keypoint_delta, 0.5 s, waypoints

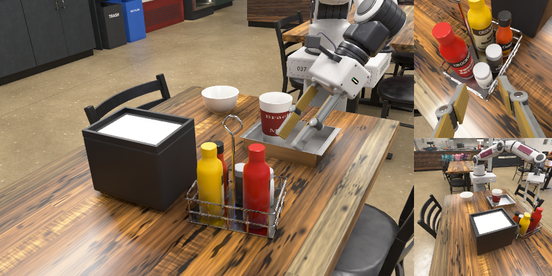R 157 363 720, -60 77 -22, -35 -1 94, 46. Camera 519, -2 45 89, 100 5 0

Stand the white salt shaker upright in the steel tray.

R493511497501500498501500498
